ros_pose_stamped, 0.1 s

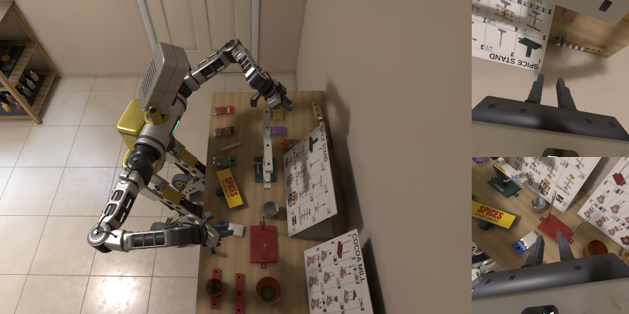R 445 -353 217, 55 52 -66, 83 -44 34, 26. L 559 184 354, 64 20 -74, -30 95 0, 26. Base. Camera 641 -757 1402, -18 51 -84, 96 28 -4
right_pose: {position: {x: 0.4451, y: -0.3530, z: 0.2169}, orientation: {x: -0.744, y: -0.524, z: -0.411, w: 0.057}}
right_gripper: {position: 0.0261}
left_pose: {position: {x: 0.5589, y: 0.1836, z: 0.3537}, orientation: {x: -0.141, y: 0.923, z: 0.056, w: 0.353}}
left_gripper: {position: 0.0257}
base: {forward: 0.0000, left: 0.0000, turn_left: 0.000}

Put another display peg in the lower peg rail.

right_pose: {position: {x: 0.4451, y: -0.3530, z: 0.2169}, orientation: {x: -0.744, y: -0.524, z: -0.410, w: 0.058}}
left_pose: {position: {x: 0.5881, y: 0.2213, z: 0.3317}, orientation: {x: -0.144, y: 0.923, z: 0.056, w: 0.353}}
